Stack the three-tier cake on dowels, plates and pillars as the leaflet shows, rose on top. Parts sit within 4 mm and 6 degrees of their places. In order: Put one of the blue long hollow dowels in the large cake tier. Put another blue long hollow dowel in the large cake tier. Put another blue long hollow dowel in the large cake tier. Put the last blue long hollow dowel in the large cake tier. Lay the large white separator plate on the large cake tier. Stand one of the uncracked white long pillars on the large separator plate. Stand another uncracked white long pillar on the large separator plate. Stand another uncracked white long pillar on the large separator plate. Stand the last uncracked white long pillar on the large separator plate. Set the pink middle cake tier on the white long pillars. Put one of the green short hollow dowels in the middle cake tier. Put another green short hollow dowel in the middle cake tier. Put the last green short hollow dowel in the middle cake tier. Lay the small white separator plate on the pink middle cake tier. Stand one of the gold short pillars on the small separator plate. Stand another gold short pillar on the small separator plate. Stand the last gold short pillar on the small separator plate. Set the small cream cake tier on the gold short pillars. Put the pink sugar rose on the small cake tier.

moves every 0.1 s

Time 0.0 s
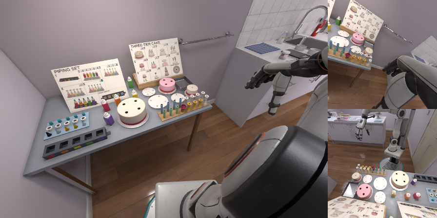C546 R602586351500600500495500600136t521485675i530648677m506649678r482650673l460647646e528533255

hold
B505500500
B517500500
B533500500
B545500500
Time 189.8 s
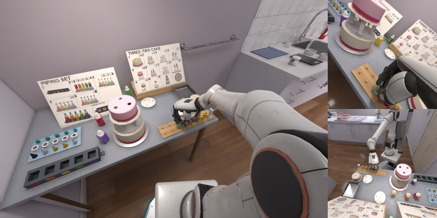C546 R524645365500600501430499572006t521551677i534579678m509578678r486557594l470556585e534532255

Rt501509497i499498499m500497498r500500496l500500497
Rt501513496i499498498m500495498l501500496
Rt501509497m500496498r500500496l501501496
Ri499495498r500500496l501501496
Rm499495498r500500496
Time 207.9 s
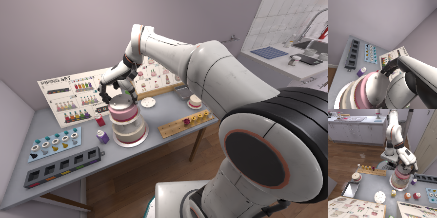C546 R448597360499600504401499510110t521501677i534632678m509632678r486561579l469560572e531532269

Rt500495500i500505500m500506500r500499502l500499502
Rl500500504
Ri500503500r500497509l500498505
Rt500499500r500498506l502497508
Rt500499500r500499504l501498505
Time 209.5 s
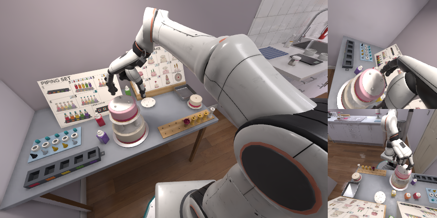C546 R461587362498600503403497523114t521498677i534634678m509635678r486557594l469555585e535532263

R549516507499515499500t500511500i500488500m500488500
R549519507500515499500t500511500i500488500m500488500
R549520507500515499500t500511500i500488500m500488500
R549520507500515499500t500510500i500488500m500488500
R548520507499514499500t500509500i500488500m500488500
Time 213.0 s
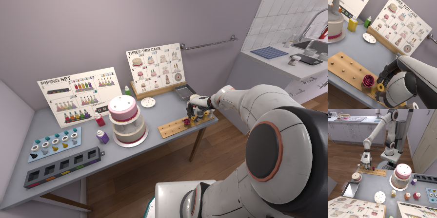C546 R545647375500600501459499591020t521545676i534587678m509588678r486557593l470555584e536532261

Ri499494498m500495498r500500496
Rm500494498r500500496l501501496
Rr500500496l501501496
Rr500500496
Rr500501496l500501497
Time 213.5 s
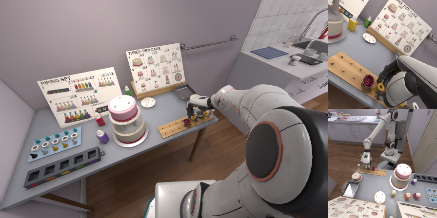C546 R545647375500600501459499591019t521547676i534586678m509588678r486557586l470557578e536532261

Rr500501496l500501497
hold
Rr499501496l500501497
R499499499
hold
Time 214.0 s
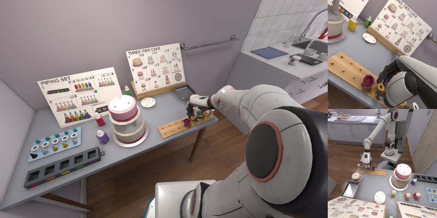C546 R545647375500600501459499591019t521547676i534586678m509588678r486558581l469559574e535532261

Rt502511497r500502499l500501499
hold
hold
R500498500r499502499
R500495500
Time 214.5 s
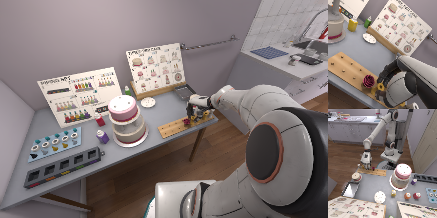C546 R545647375500600501459499591019t522547676i534586678m509587678r486560580l469560573e535532261

R500484499
R500471499
R496457499
R491449499
R484447499499498500500
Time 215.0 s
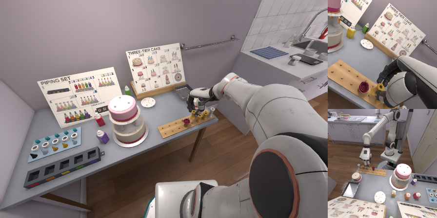C546 R542629374500600501459499591019t522547676i534586678m509587678r485561580l469560573e533532252

R477449499499497500500
R470453498499497500500
R465457497499496500500
R459462497500496501500
R456467498500496501500
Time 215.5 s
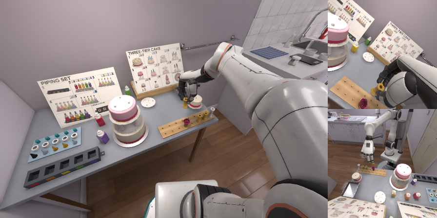C546 R525605373501600501454500589019t522547676i534586678m509587678r485561580l469560573e534534244

R453471497500495501500
R450474497500494501500
R448477496500494502500
R449481496500495502500
R447483496500495502500
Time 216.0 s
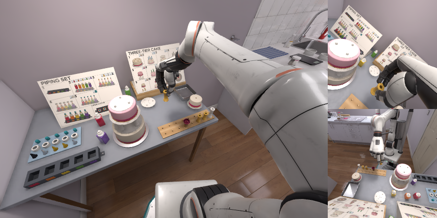C546 R499592372501600501446500584019t522547676i534586678m509587678r485561580l469560573e538533245

R447484496500494502500
R447484496500494502500
R447485496500494501500
R447485496500494501500
R447485497500495502500
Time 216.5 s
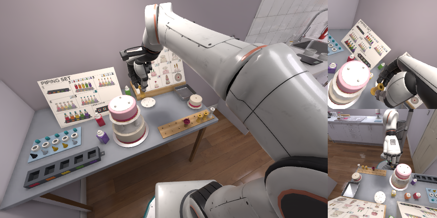C546 R469583370501600500437500578019t522547676i534586678m509587678r485561580l469560573e539532255

R447486497500495502500
R449490496500494502500
R460499497500495502500
R473507498500497502500
R487507499
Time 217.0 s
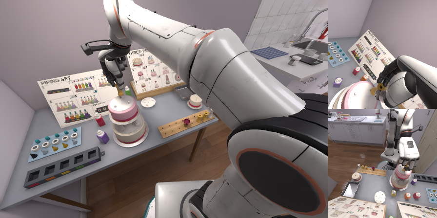C546 R446581368500600500431500572019t522547676i534586678m509587678r485561580l469560573e533532266

hold
hold
Rm499494497
hold
hold
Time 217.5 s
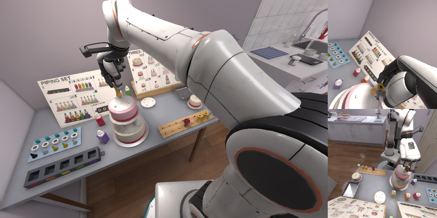C546 R444581368499600500431499572018t522547676i534586678m509587677r485561580l469560573e532532266

hold
R502499500
hold
hold
hold
R502502500500500501500
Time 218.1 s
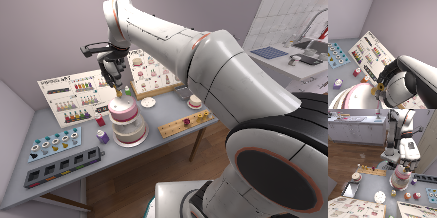C546 R444581368499600500431499572018t522547676i534586678m508587677r485561580l469560573e533532266

R502504500
R502506500499500501500
R501505500
R502506500
R502506499t500508498i499496499m500496499
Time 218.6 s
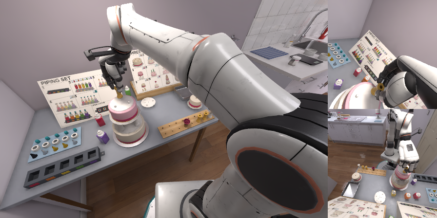C546 R445585369498600499431499572018t522547676i534586678m508587677r485561580l469560573e533532265

R501504499t500503500i500499500m500499500
Rt500499500i500501500m500501500
Rt500499500i500501500
Rt500498500i500502500m500502500
Rt500498500i500503500m500502500
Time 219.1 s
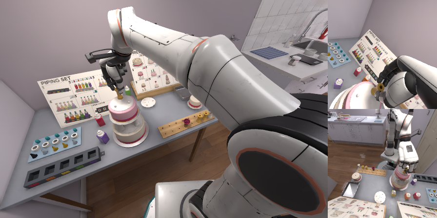C546 R445586368498600499431499572022t522544677i534588678m508589678r485561580l469560573e533532265

Rt500494500i500506500m500506500r500499502l500499502
Rt500490500i500510500m500510500r500500505l500500504
Rr500497508l500498505
Rr500499504l502497508
Rt500498500r501496506l502496505
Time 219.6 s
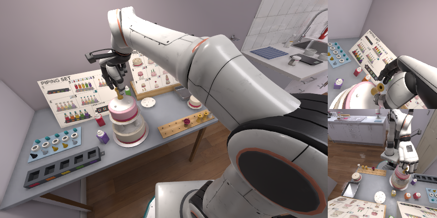C546 R445586368498600499431499572043t521535677i534599678m508599678r485559587l469558578e533532265

R502494499r500498507l501499503
R503483500l500500503
R512477501r500500503l500500503
R529482502500499500500r500501501
R543493504500498500500
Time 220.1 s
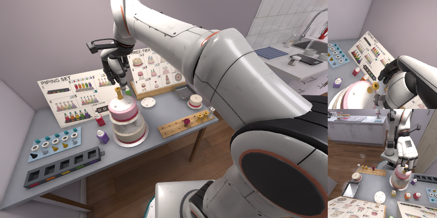C546 R450579369498600500430499572044t521534677i534599678m508599678r486557593l469556584e534532264

R548507504500498500500
R548519504500498499500
R548524504500498499500
R547525505500498499500
R546525504500498499500
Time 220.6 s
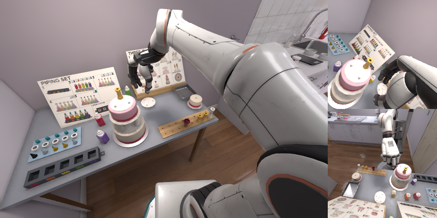C546 R476588371497600500427498569044t521534677i534599678m508599678r486557593l469556584e538532255

R545525504500498499500
R545525504500498499500
R546525505499498498500
R546525505499498498500
R545525504500498499500
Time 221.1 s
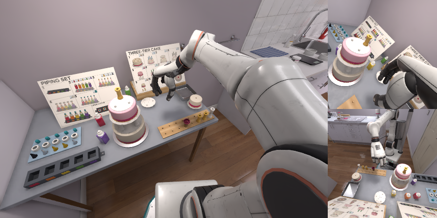C546 R500602374498600500424498566044t521534677i534599678m508599678r486557593l469556584e536532253

R546526504500498499500
R546525504
R545525505499498498500
R545525505
R546526504500498498500
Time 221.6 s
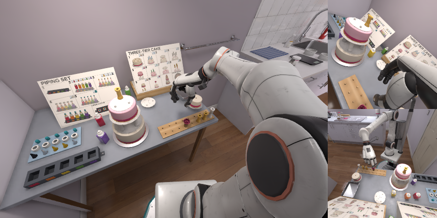C546 R525616377498600501422498563044t521534677i534599678m508599678r486557594l469556584e535532261

R546526504500498499500
R545525504500498499500
R544526505
R543528504499498498500
R537528503
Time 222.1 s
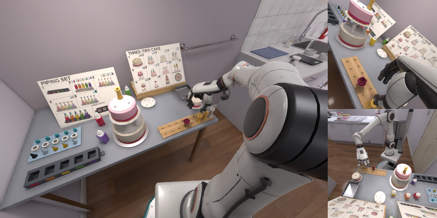C546 R549630379499600501420498560044t521534677i534599678m508599678r486557594l469556584e541533274

R525526502500499499500
R513519501
R505509500
hold
hold
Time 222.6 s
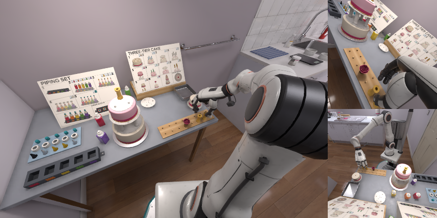C546 R557639380499600501419499559044t521534677i534599678m508599678r486557593l469556584e545534280

hold
hold
hold
R499499499
R498499499
hold
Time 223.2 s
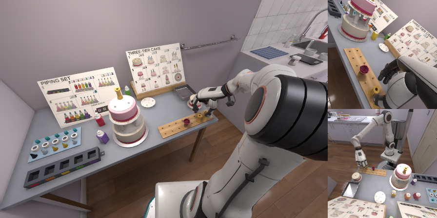C546 R556639379499600501419499559044t521534677i534599678m508599678r486557594l469556584e544534279

hold
hold
R500506500t500504500i500496500m501496500
R500513500t500504500i499498500m500499500
R500517500t500502500i500498500m500499500
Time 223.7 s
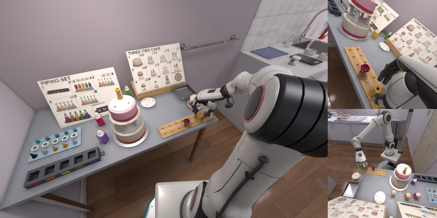C546 R556642380500600500419499559039t521537677i534596678m509597678r486557593l469556584e545534280

R500516500t500502500i500499500m500499500
R500512499500500499500t500505498i500496499m500497499r500500498l501500499
R500506499t500505500i500495500m500496500r500500501l501500500
Rt500509500i500490500m500491500r500500501
Rt500508501i500490501m500489501r500500501
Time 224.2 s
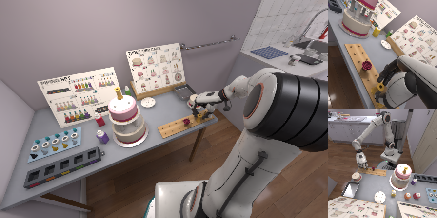C546 R556647380500600500419500559024t522544677i534589678m509591678r486557594l470556584e546535283

Rt500503500i500495500m500496500
Rt500499500i500497500m500499500
Rt500504499i499498499m500499499r500500499
Rt501510497i499496498m500496498r500500496l500500497
Rt501508498i499497499m500497499l501500496
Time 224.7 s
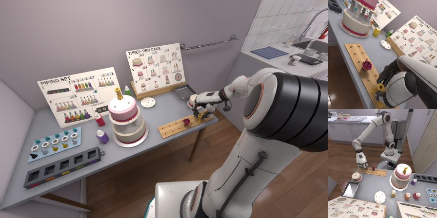C546 R556647380500600500419500559018t522546676i534586678m509587678r486557592l470556583e546535282

Rt501506498r500500496
Ri499496499r500500496l501501496
Rt500507498m500496498r500500496
Rr500501496l501501497
Ri500495499r500501496l500501497
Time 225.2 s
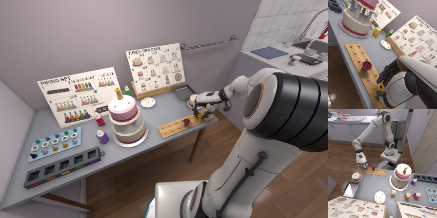C546 R556647380500600500419500559018t521546676i533585678m509587677r486557586l470557577e546535282

R500498499t501508498m500497499r500501496l500501497
R500494499
R500484499m500496499r499501497l500501497
R498472499
R491460497500499500500
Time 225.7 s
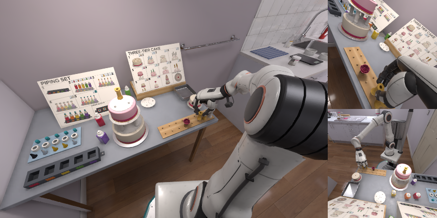C546 R555638379500600501419500559018t521546676i534585678m509587678r486558581l469559573e544534279

R482453496t501509498r500502498l500501499
R473453493500499500500t502510497i498495498
R465458491499498500500t502512497i498494498m500495498
R459463490499498500500r499502499
R456468489499498501500t502511497
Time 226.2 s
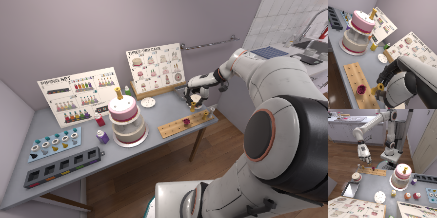C546 R538616375501600501418500557017t521547676i534585678m509587678r486561579l469560572e537532266

R453471488500498501500
R452475488500498501500
R451476487500497501500
R451477487
R451477488500498502500
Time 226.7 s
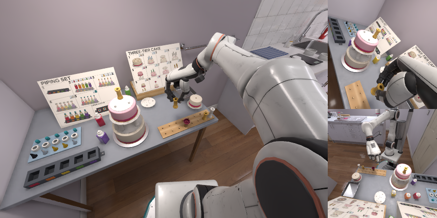C546 R511602369501600501415501553017t522547676i534585678m509587678r485561579l469560572e535532254

R451478488500498502500
R451478488500497501500
R451477487500497501500
R451477488500498502500
R452478488500498502500
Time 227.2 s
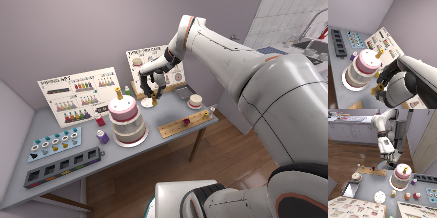C546 R484590362501600501413501550017t522547676i534585678m509587678r485561579l469560572e538532250

R451478488500498501500
R450478488500498501500
R450478488500497502500
R451479488500497502500
R449484488500498502500
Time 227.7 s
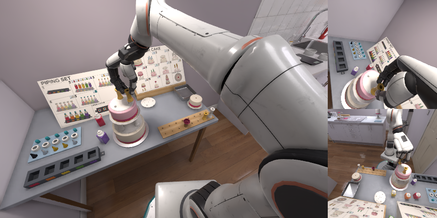C546 R457578356501600500411501546017t522547676i534585678m509587678r485561579l469560572e538532256

R451491488500498502500
R464504491
R478514494500499502500
R491513498
hold
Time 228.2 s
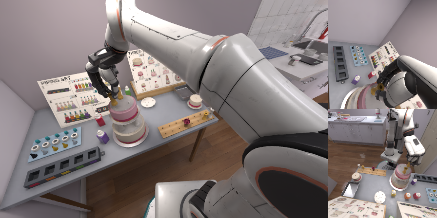C546 R443581352500600500410500544017t522547676i534585678m509587678r485561579l469560572e536532261

R502500500
hold
hold
hold
R502499500
hold
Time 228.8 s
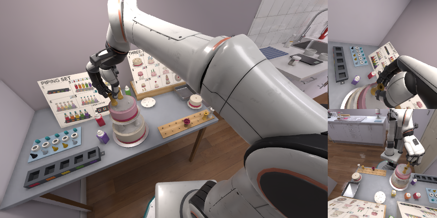C546 R443581353500600500410500544017t522547676i534585678m509587678r485561579l469560572e536532261

R502500500
R502500500
hold
hold
R501502500
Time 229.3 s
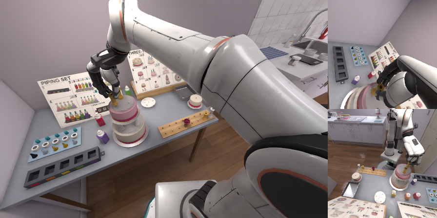C546 R443582353499600500410499544017t522547676i534585678m509587678r485561579l469560572e536532261

R501506500499500501500
R501509499
R501509499500500501500t501508498i499495498m499496498
R501505500t500503499i500498499m500499499
R501501500t500499500i500501500m500501500
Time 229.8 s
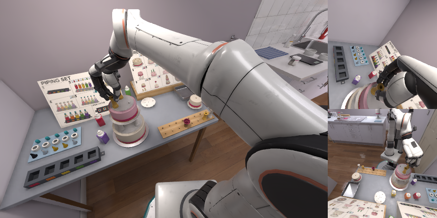C546 R443586353498600500410499544018t522546676i534586678m509587677r485561579l469560572e536532260

Rt500499500i500501500m501502500
R502500499t500498500i500502500m500502500
Rt500498500i500503500m500503500
Rt500494500i500508500m500506500r500499502l500499502
R501499500t500489500i500512500m500510500l500500504
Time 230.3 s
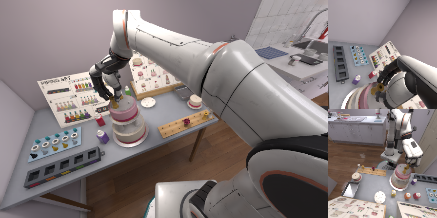C546 R443586353498600500410499544029t521542676i534592678m509593677r485560580l468559573e537532260

Rt500491500r500497508l500498505
Rr500498505l501497508
R501498499t500498500r500498509l501498505
R502489500r500499507l501500504
R504478500r500499506l501500502
